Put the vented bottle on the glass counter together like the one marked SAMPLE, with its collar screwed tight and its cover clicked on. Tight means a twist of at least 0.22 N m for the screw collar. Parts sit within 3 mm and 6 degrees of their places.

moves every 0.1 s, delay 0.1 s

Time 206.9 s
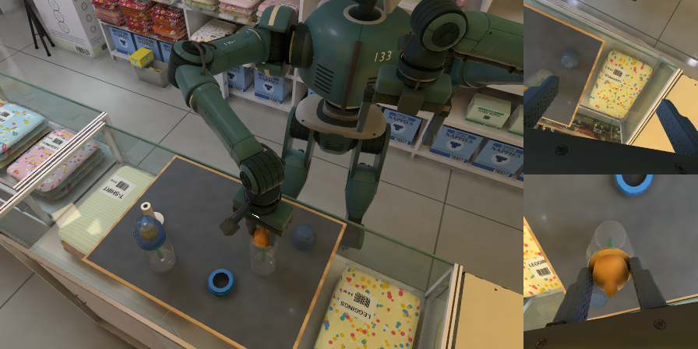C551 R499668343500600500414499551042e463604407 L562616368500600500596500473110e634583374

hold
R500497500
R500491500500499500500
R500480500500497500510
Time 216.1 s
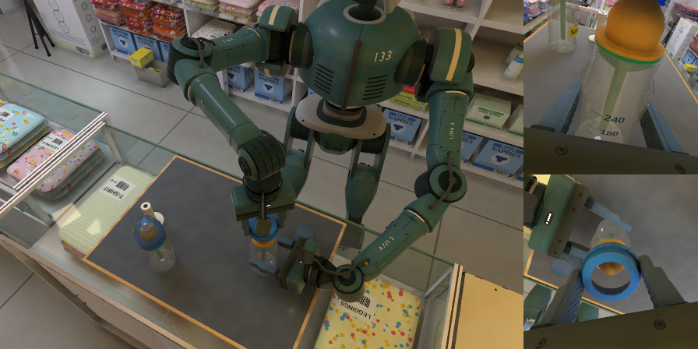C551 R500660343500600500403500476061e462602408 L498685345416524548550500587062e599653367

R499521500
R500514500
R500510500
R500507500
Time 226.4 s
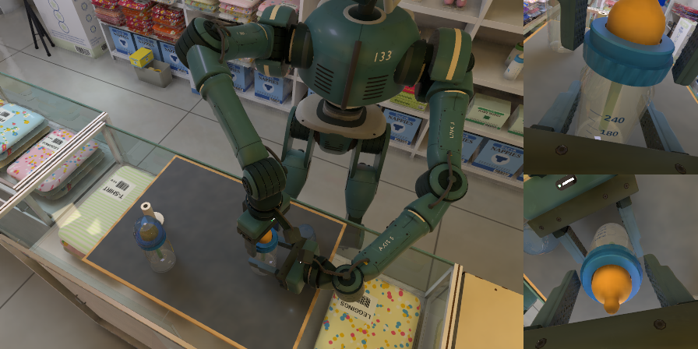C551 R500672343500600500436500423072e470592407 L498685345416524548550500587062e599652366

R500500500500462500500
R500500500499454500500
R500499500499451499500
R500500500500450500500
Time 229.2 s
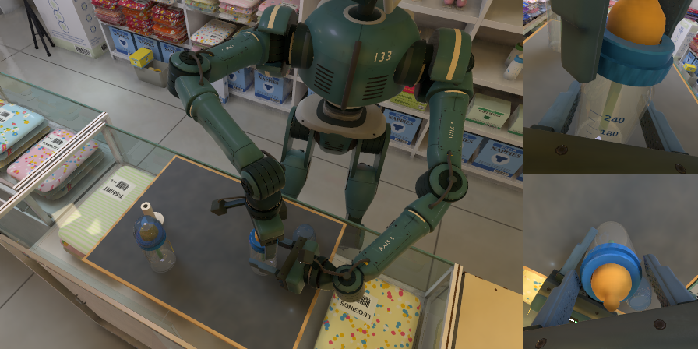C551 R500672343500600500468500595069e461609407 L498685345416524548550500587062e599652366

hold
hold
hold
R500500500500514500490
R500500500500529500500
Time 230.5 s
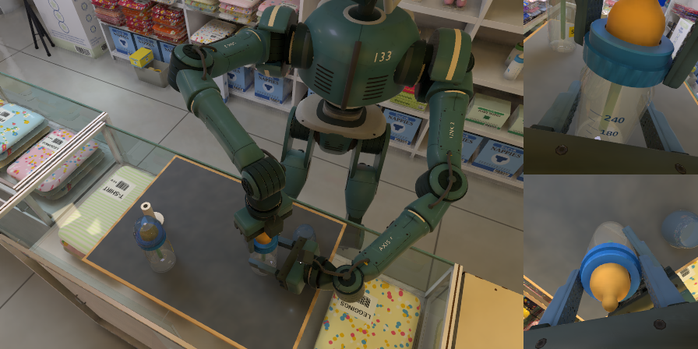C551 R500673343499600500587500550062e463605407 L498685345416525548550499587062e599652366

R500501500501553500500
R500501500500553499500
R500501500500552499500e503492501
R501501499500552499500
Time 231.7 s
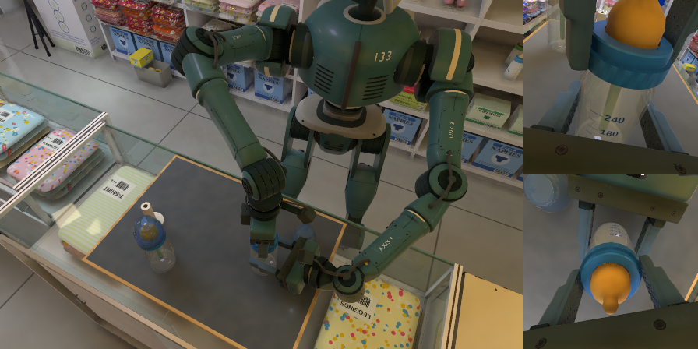C551 R500673343500600500489500401062e467596407 L498685345416525549550500586062e598652366

hold
hold
R500500500500500500500
hold
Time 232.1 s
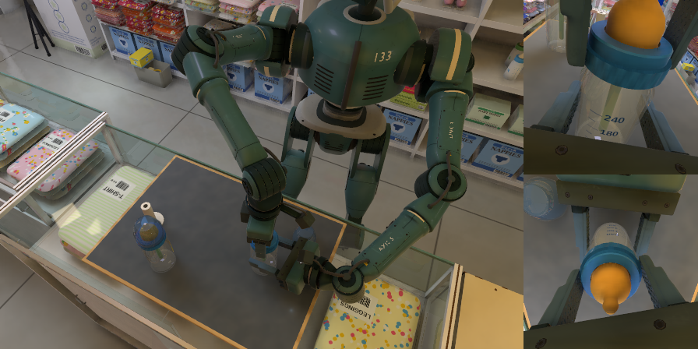C551 R500673343500600500481500402062e468596407 L498685345416524549551500586062e598652366

hold
hold
R500500500500500500514 L499500500500500500519
hold
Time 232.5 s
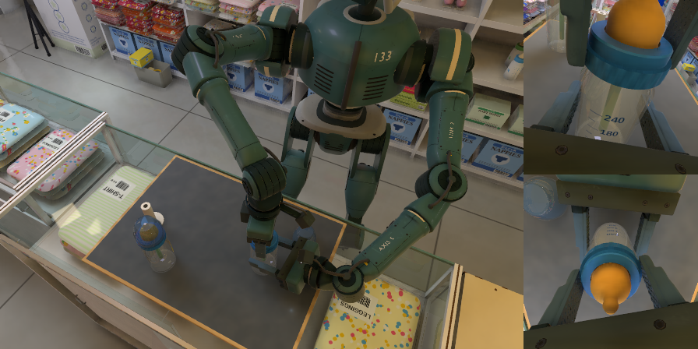C551 R500673343499600500481500402062e468596407 L498685345416524549550500586062e599652366

hold
hold
hold
hold
L501500499
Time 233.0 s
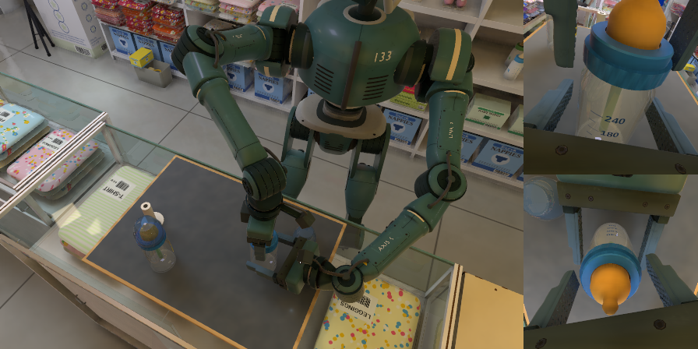C551 R500673343499600500481500402076e468596407 L498685345416524549550500586081e598652366

R500495500500501500500 L505497497
R500488500 L510493494
R500477500 L520488489
R501468500500500500503 L530483484
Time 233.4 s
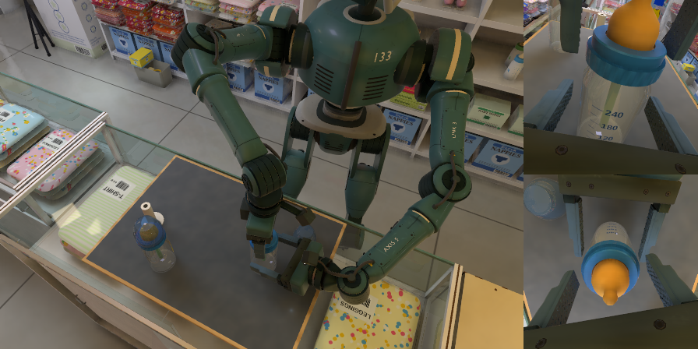C551 R500669343499600500480500402076e468595408 L501683343416524549550500586081e600652366

R509471505 L539483484
R518484511 L545486488
R525505516 L550492492500500500500
R529523518 L551496495
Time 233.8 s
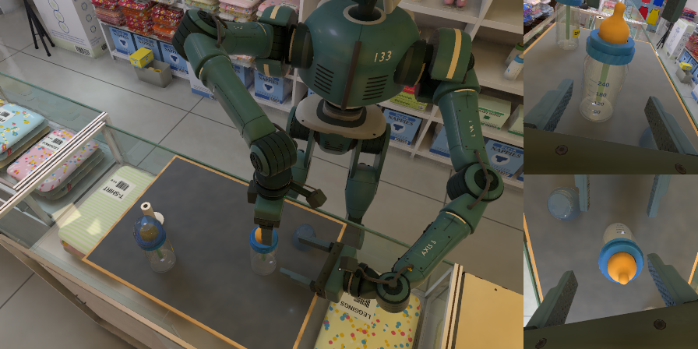C551 R504660345500600500480500402079e469589410 L516677338416525549550500587081e614648363

R530533518 L551498496e542495504
R529534518 L551498497e539494506
R528532518 L549498497e535495508
R525528516 L545499497
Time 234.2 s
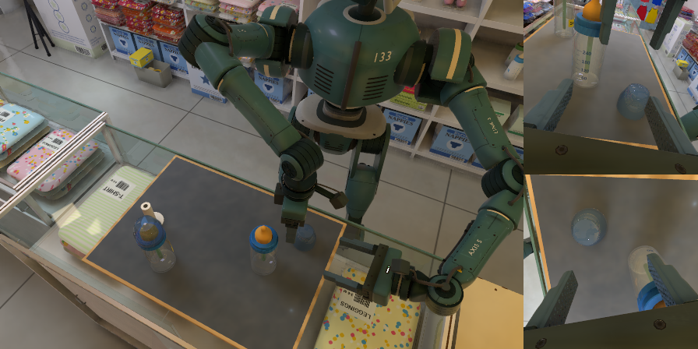C551 R518673354499600500480500402079e472590407 L542676335416525548550500587081e633647364

R519522512 L535499498
R512514508 L523499499
R506507504 L511500500
L503500500
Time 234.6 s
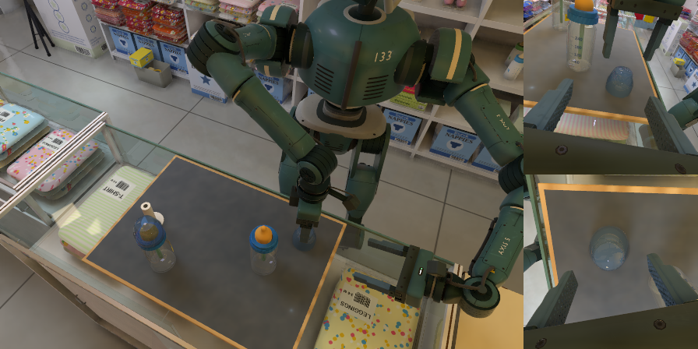C551 R526682359500600500480500402079e476592404 L555675335416525548550500587081e643645367

hold
R500500500
R500500500500501500500
R500505500
R500512500
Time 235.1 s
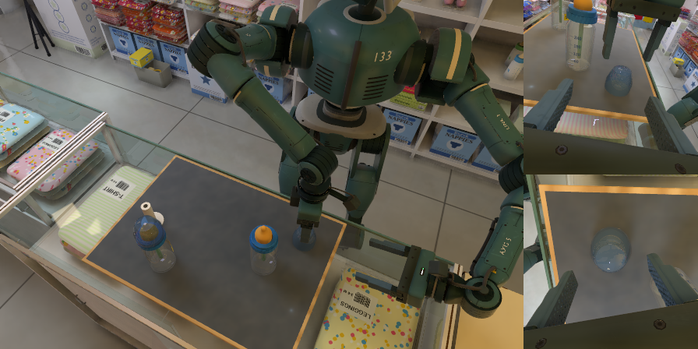C551 R526682359500600500480500402079e477593404 L555675335416524549550500587081e644645368

R500522500
R500531500
R500532500
R501528500
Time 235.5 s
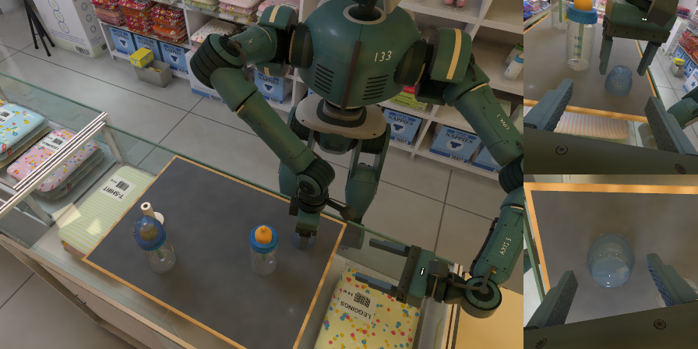C551 R526693359500600500479500402079e478597401 L555675335416525549550500587081e644645368

R500521500
R500514500
R500507500
hold
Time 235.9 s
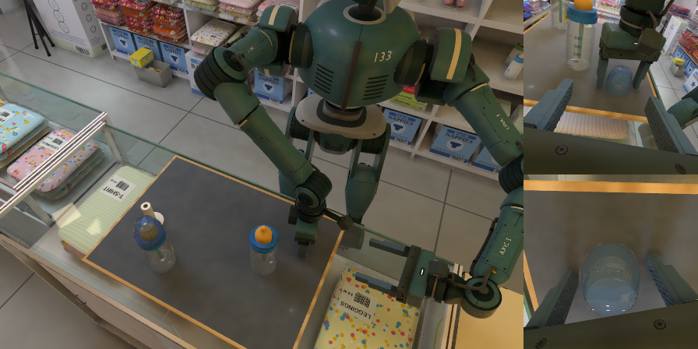C551 R526701359500600500480500402079e479603399 L555675335416525549550500587081e644645368

hold
R500500500500500500476
hold
hold
hold
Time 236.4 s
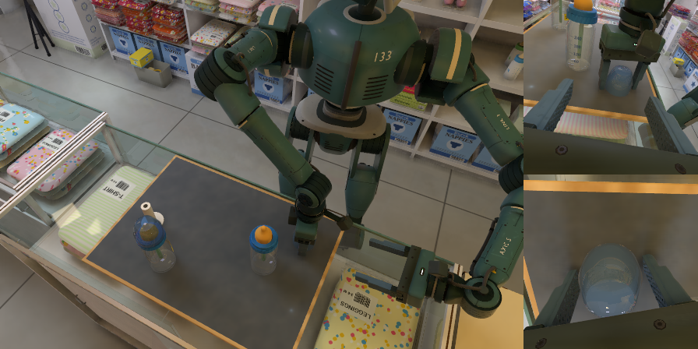C551 R526701359500600500479500402065e479603399 L555675335416525549550500587081e644645368

hold
hold
hold
R500500500500500500492
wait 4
R500493500
R500485500
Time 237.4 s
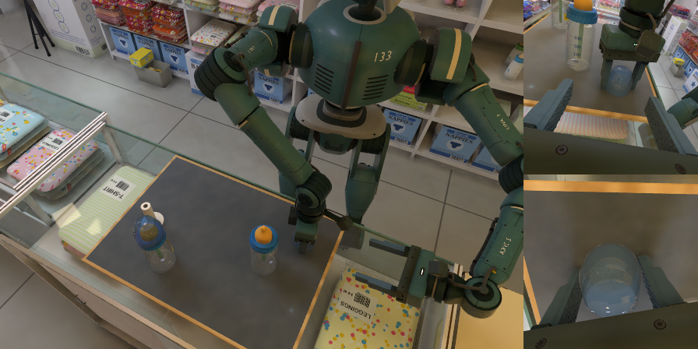C551 R526701359500600500479500402060e479603399 L555675335416524549550500587081e644645368

R500473500
R499463500
R497455499
R495451497
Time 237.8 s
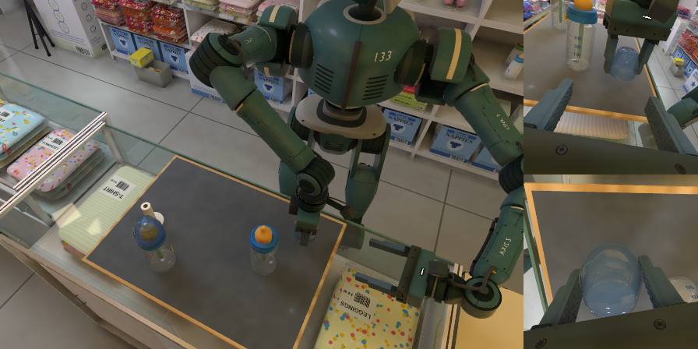C551 R526688359500600500479500402060e477597402 L555675335416524549550500587081e644645368

R491451495
R487453492
R482457488
R476461485
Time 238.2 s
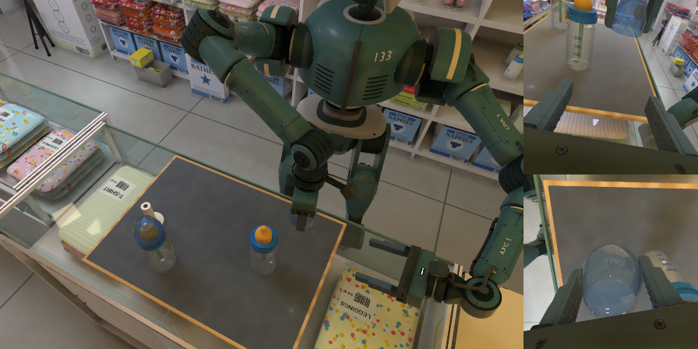C551 R521667356500600500479500402060e474588408 L555675335416524549550500587081e644645368

R470467481
R466473478500499500500
R466483478
R469492480500500500500
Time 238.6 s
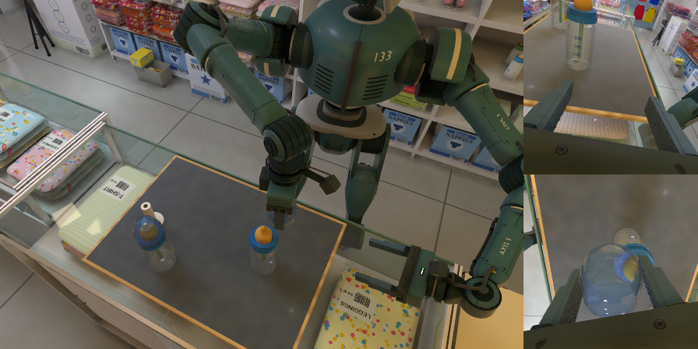C551 R508653347500600500480500402060e470586411 L555675335416524549550500587081e644645368

R479503487
R491510494
R498509499
R500503500
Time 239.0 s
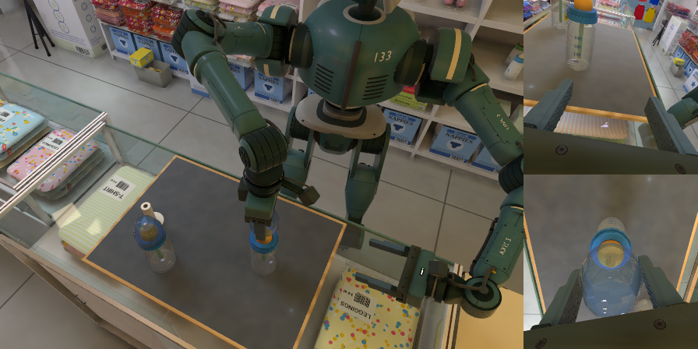C551 R500655343500600501480501402060e468589410 L555675335416525549550500587081e644645368

hold
hold
R500507501
R499515501
R499523501e499505498
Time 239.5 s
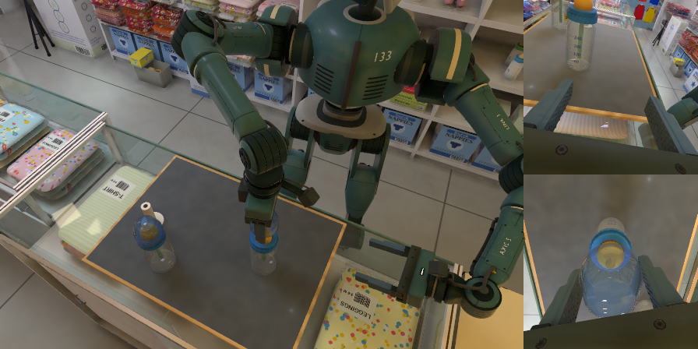C551 R500655343500600500480500402060e468590410 L555675335416525549550500587081e644645368

R500526500
R500520500
R500513500
R500509500
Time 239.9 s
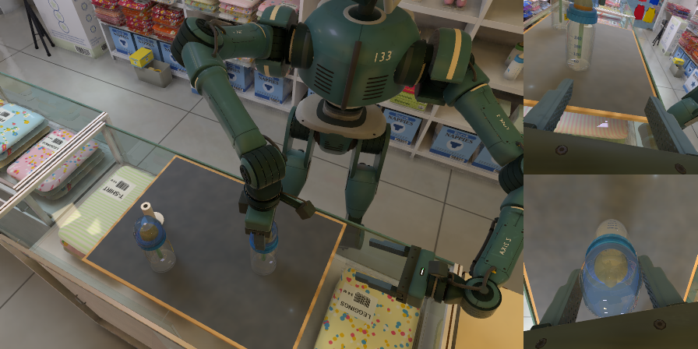C551 R500665343500600501480501402060e468593409 L555675335416524549550500587081e644645368

R500508500
R500509500
R499511500
hold
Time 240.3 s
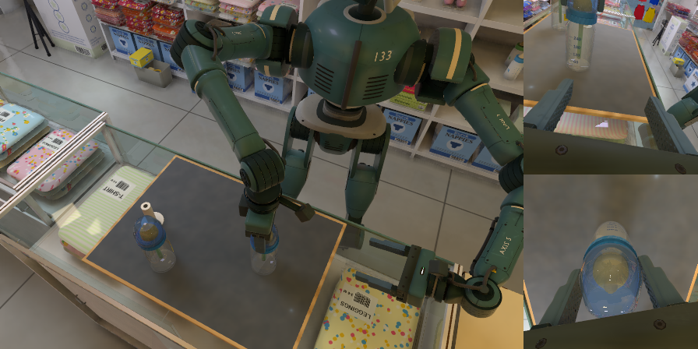C551 R500668343501600500480500402061e467594408 L555675335416525549550500587081e644645368

R500506500
hold
hold
R500502500
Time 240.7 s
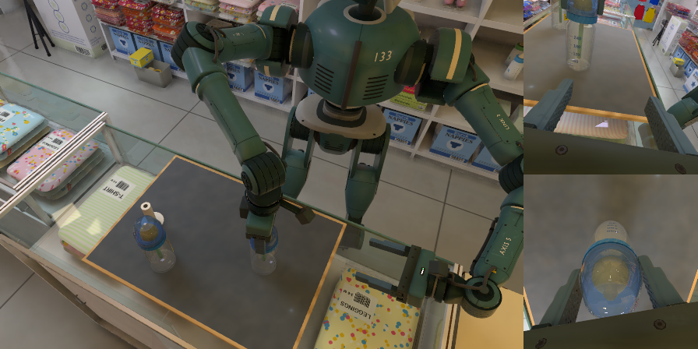C551 R500669343499600500480500402060e468594408 L555675335416525549550500587081e644645368

R500500500500501499514
R500499500
R500499500500500500500
hold
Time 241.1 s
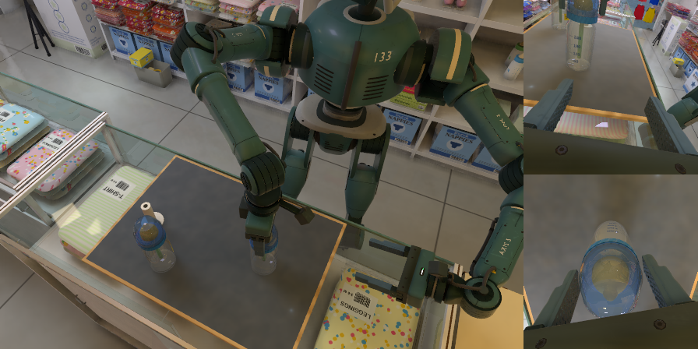C551 R500670343500600500479500402073e467594408 L555675335416524549550500587081e644646368

R500498500
R499492500
R500482500
R500469501
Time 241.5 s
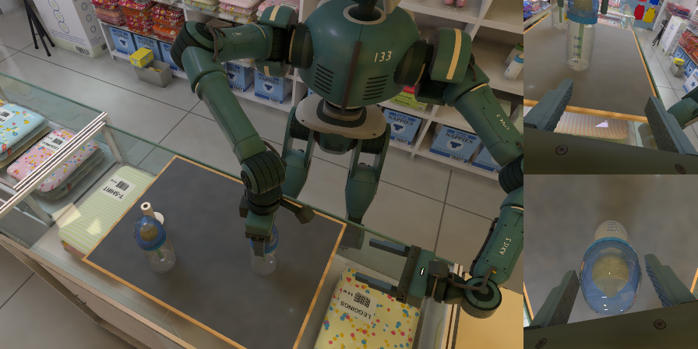C551 R500668343500600500480500402074e467594408 L555675334416524549550500587081e644645368

R497459502
R485458508
R473465516
R464480521
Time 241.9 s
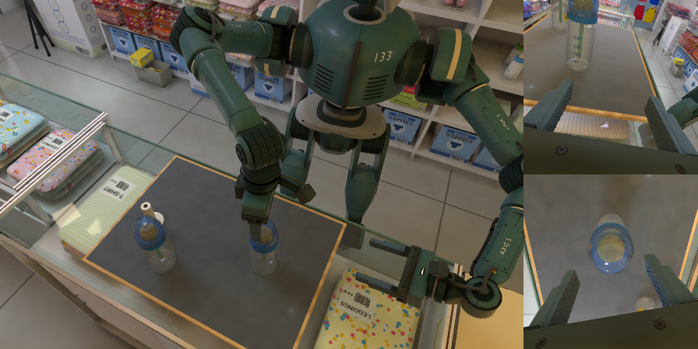C551 R497652345500600500479500402074e466588413 L556675334416524549550500587081e644645368

R462493522
R469500517
R480501511
R491501505
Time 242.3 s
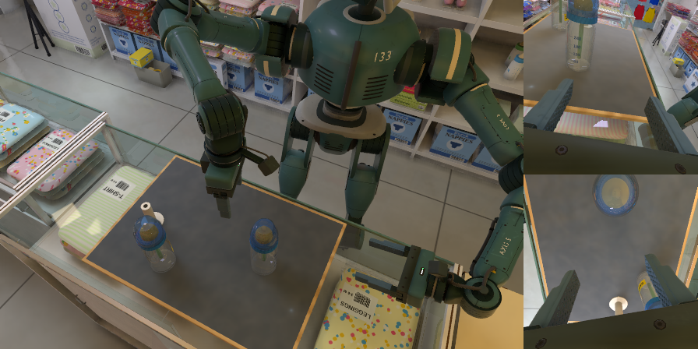C551 R482647353500600500479500402074e456586424 L555675335416525549550500587081e644645368

R497500502
hold
hold
hold
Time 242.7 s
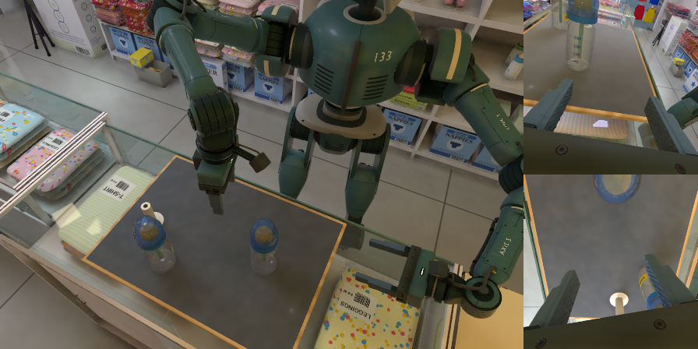C551 R480647355500600500479500402074e454586425 L555675335416524549550500587081e644645368

hold
hold
hold
hold
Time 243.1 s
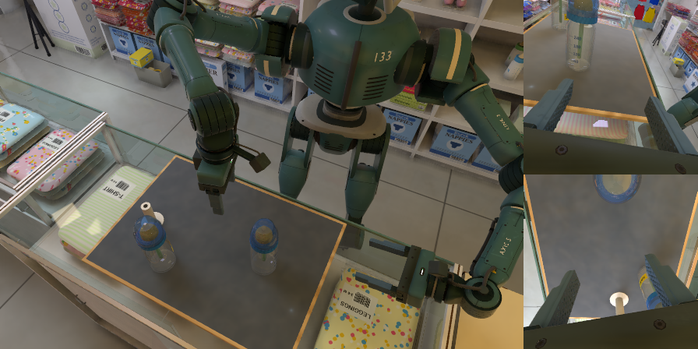C551 R480647355500600500479500402074e454586425 L555675335416525549550500587081e644645368

hold
hold
hold
hold
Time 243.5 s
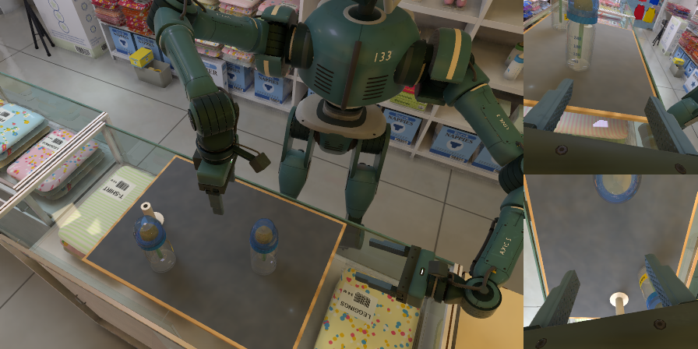C551 R480647355500600500479500402074e454586425 L555675335416525549550500587081e644645368

done
